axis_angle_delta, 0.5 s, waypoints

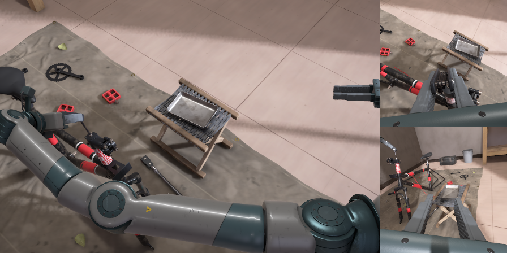R 649 -88 587, 33 91 -26, 85 -41 -33, 45. L 551 813 685, 60 -36 -71, -21 -93 30, 28. Camera -166 537 1596, 58 -7 -81, -11 -99 1

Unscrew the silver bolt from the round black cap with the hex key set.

right position: 0.0 0.0 0.0
left position: 0.2 0.2 1.3; rotation: 0.27 0.40 0.87 5.1; gripper: 0.0
